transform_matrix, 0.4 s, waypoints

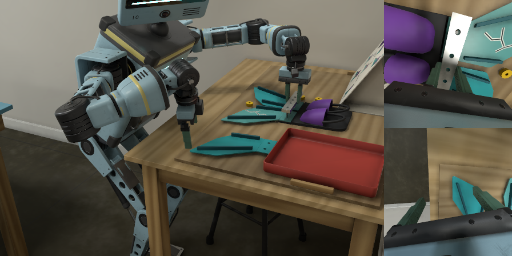R 405 -284 118, -5 24 -97, -32 92 24, 110. L 589 206 71, 1 -1 -100, -100 -1 -1, 32. Base. Camera 963 -1298 703, -43 79 -44, 88 47 -3
right matrix: -0.948 -0.316 -0.046 0.405 -0.318 0.918 0.239 -0.284 -0.033 0.241 -0.970 0.118; gripper: 0.110
left matrix: 0.012 -1.000 0.012 0.589 -1.000 -0.012 -0.009 0.206 0.009 -0.012 -1.000 0.071; gripper: 0.032
base: 0.000 0.000 0.000

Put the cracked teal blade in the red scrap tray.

right matrix: -0.898 -0.440 -0.005 0.404 -0.440 0.898 0.009 -0.253 0.001 0.011 -1.000 0.136
left matrix: 0.013 -1.000 0.011 0.588 -1.000 -0.013 -0.009 0.206 0.009 -0.010 -1.000 0.071; gripper: 0.000
